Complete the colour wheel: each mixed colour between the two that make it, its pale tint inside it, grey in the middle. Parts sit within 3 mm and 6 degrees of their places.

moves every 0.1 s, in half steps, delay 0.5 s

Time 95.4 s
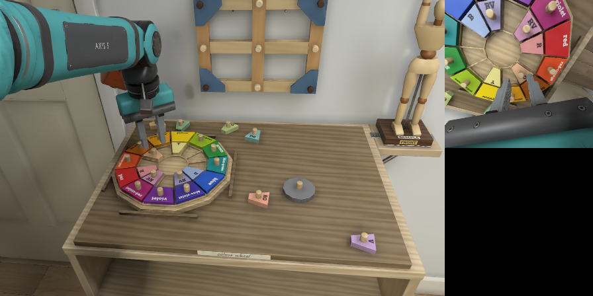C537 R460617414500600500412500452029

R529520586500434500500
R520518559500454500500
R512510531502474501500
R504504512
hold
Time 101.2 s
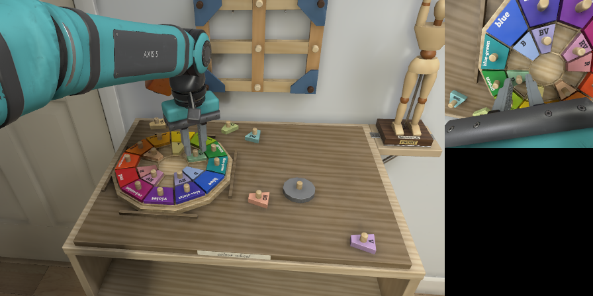C537 R483620409500600500408500460030

R567510619498408499500
R560518608500416500500
R545520582500436500500
R532516558501454498500
R518510532501474498500
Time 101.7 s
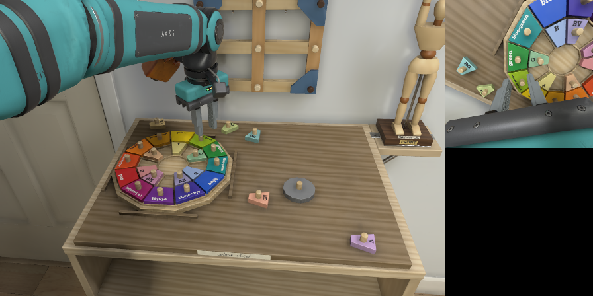C537 R491614423500600500428500431030

hold
hold
hold
hold
R498510499
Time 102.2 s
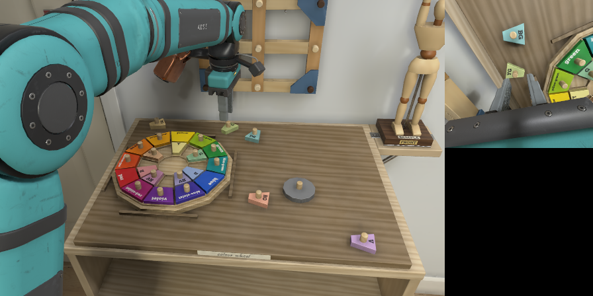C537 R502618442500600500472500404030

R499522497
R499532497
R499532497
R498526499
R498518499
R498510499
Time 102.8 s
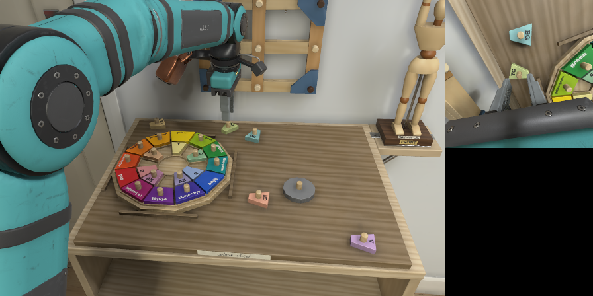C537 R502620443500600500475500403030

R498504499500500500469
hold
hold
hold
R499494497
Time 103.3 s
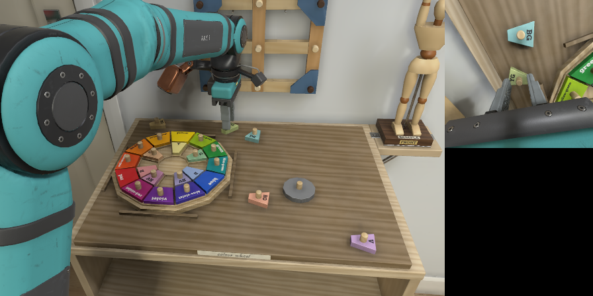C537 R502626443500600500474500403030

R499474497
R498452496
R490434489
R480432476
R464440456500498500500
R449454438500496500500
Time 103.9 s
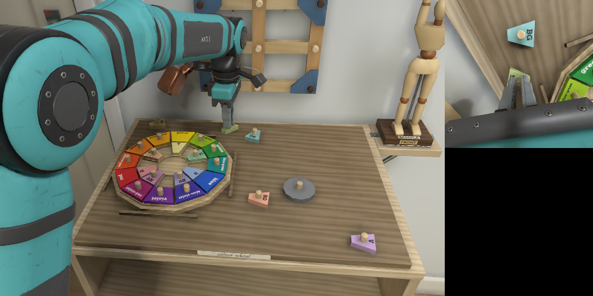C537 R502626443500600500474500403010

R430474416500494500500
R417490399500494500500
R413500397500494500500
R423506405
R441510428499496502500
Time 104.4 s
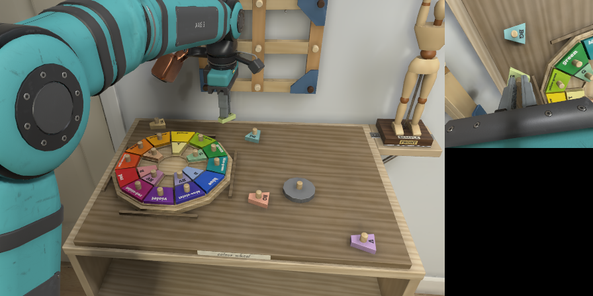C537 R500615440500600500475500403010

R458510450
R477506472
R490502486
hold
hold
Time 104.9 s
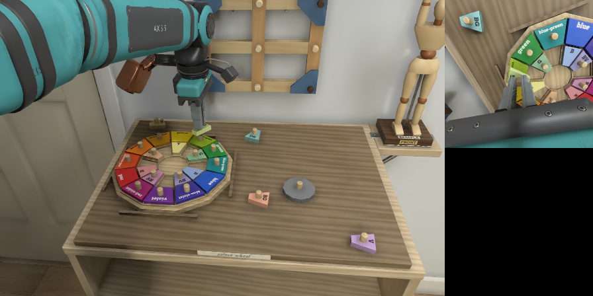C537 R484613421501600501479501402010

hold
R499512497
R499524497
R499534497
R500534500
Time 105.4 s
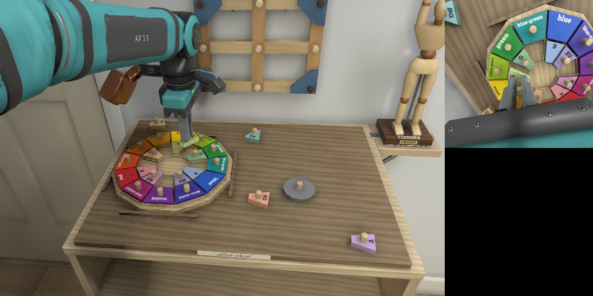C537 R479615415500600500480500402010

R500526500
R501520498
R499512497
R499506497500500500511
hold
hold
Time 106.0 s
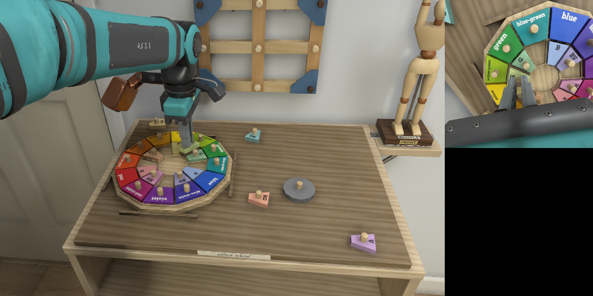C537 R479620415500600500480500402010

hold
R498496499
R498484499
R498470499500500500508
R497460501500508500500
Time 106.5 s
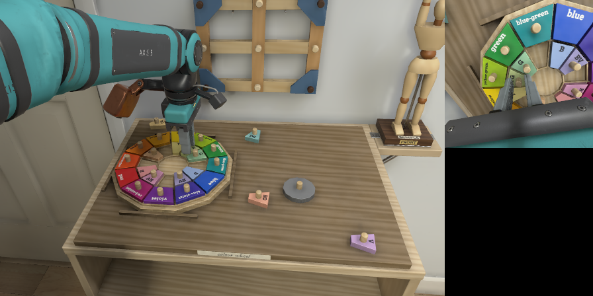C537 R479623415500600500480500402021

R494458506500518500500
R490464513500536500500
R486472519501554498500
R481484523501576498500
R475492525500592500500
R473496525502600501500
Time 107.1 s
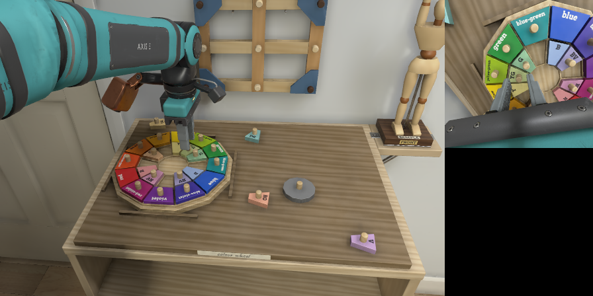C537 R478618415500600500478500403029

R472498523502604501500
R471498517503604499500
R469496512500604500500
R469496504500604500500
R469496500500604500500
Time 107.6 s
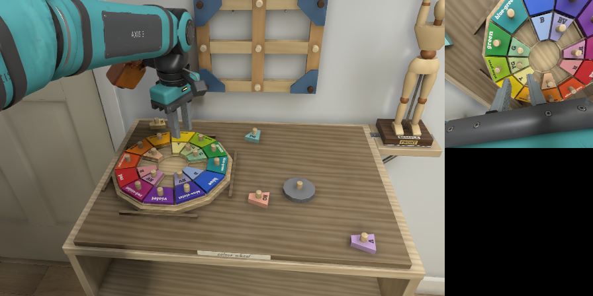C537 R475614419500600500435500424029

R468498494501604498500
R468498492501604498500
R468498487501606498500
R468498487502606501500
R468498492502604501500
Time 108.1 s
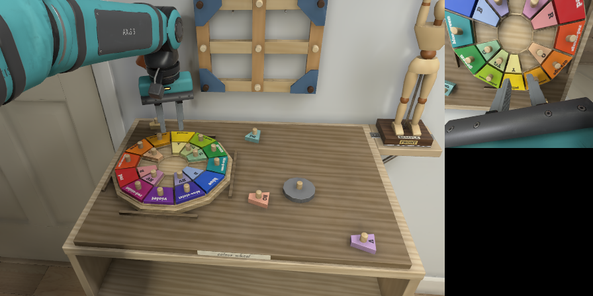C537 R469614423500600499401500490029

R468498499500604500500
R471498517500604500500
R473498535500606500500
R476500565500604500500
R479504591500602500500
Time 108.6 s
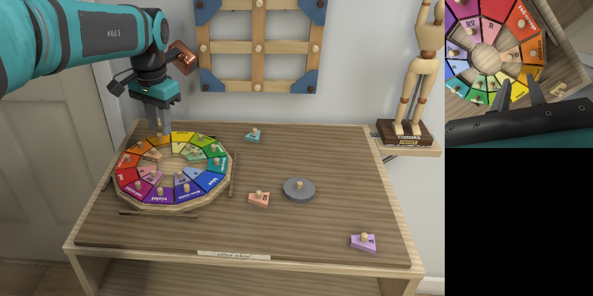C537 R462614421500600500422500562029

R485512611500594500500
R488518617500584500500
R493520602500564500500
R495518577500546500500
R499510544
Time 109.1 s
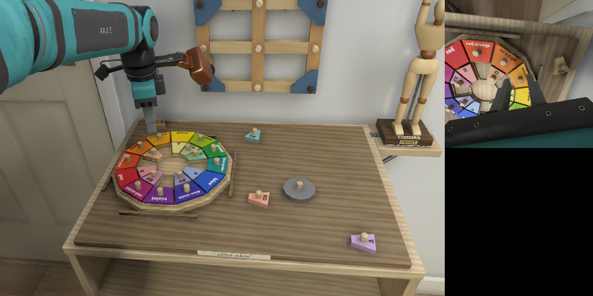C537 R456614428500600500487500599029

hold
hold
hold
hold
R501510498
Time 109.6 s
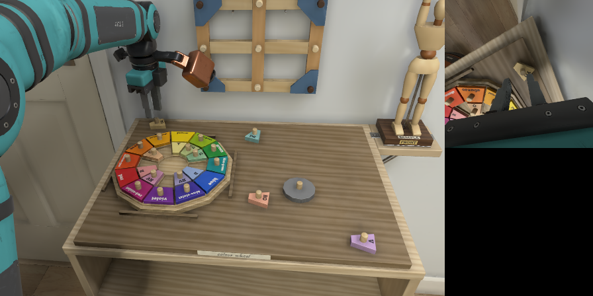C537 R454619449500600500537500593029

R501522498
R499532497500502500500
R499532497
R499526497
R502518497
R501510498
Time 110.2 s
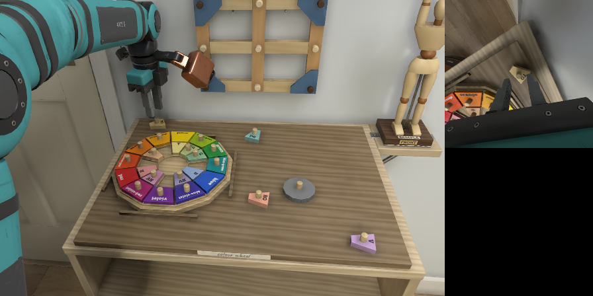C537 R454619451500600500539500592029

R501504498500500500470
hold
hold
hold
R501494498
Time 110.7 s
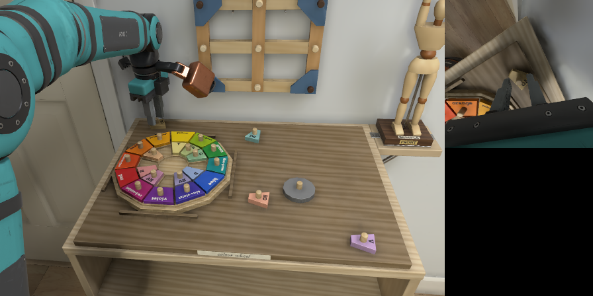C537 R454626450500600500540500592029

R501474498
R500452496502498501500
R500434486502492501500
R502432471500482500500
R504442448500466500500
R507454424500450500500
